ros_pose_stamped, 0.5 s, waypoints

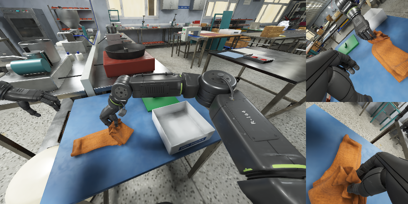R 446 116 883, -2 -11 -99, 8 99 -11, 4, tips 13 29 106, 18 48 107, 3 44 107, -10 39 103, -23 40 92. L 493 361 962, 3 -13 -99, -23 96 -14, 55, tips 13 -5 105, 18 -73 105, 3 -73 105, -11 -73 102, -23 -75 92. Base. Camera 138 -12 1257, 76 -12 -64, -16 -99 0
right_pose: {position: {x: 0.4457, y: 0.1161, z: 0.8827}, orientation: {x: -0.042, y: -0.998, z: 0.055, w: 0.005}}
right_gripper: {position: 0.0041}
right_thumb: {thumb_x: 0.0133, thumb_y: 0.0290, thumb_z: 0.1060}
right_index: {index_x: 0.0177, index_y: 0.0480, index_z: 0.1066}
right_middle: {middle_x: 0.0031, middle_y: 0.0435, middle_z: 0.1067}
right_ring: {ring_x: -0.0103, ring_y: 0.0386, ring_z: 0.1025}
right_little: {little_x: -0.0233, little_y: 0.0398, little_z: 0.0922}
left_pose: {position: {x: 0.4931, y: 0.3615, z: 0.9619}, orientation: {x: -0.118, y: 0.991, z: -0.069, w: 0.009}}
left_gripper: {position: 0.0554}
left_thumb: {thumb_x: 0.0128, thumb_y: -0.0052, thumb_z: 0.1045}
left_index: {index_x: 0.0177, index_y: -0.0731, index_z: 0.1053}
left_middle: {middle_x: 0.0031, middle_y: -0.0733, middle_z: 0.1053}
left_ring: {ring_x: -0.0108, ring_y: -0.0734, ring_z: 0.1019}
left_little: {little_x: -0.0233, little_y: -0.0752, little_z: 0.0916}
base: {forward: 0.0000, left: 0.0000, turn_left: 0.000}

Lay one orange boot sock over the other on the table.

right_pose: {position: {x: 0.4436, y: 0.1801, z: 0.8324}, orientation: {x: 0.093, y: -0.990, z: 0.101, w: -0.009}}
right_gripper: {position: 0.0000}
right_thumb: {thumb_x: 0.0172, thumb_y: 0.0668, thumb_z: 0.0873}
right_index: {index_x: 0.0163, index_y: 0.0248, index_z: 0.0970}
right_middle: {middle_x: 0.0040, middle_y: 0.0314, middle_z: 0.1007}
right_ring: {ring_x: -0.0103, ring_y: 0.0385, ring_z: 0.1025}
right_little: {little_x: -0.0232, little_y: 0.0398, little_z: 0.0922}
left_pose: {position: {x: 0.4931, y: 0.3611, z: 0.9618}, orientation: {x: -0.118, y: 0.991, z: -0.069, w: 0.009}}
left_gripper: {position: 0.0557}
left_thumb: {thumb_x: 0.0129, thumb_y: -0.0053, thumb_z: 0.1045}
left_index: {index_x: 0.0176, index_y: -0.0739, index_z: 0.1057}
left_middle: {middle_x: 0.0029, middle_y: -0.0735, middle_z: 0.1054}
left_little: {little_x: -0.0230, little_y: -0.0756, little_z: 0.0914}
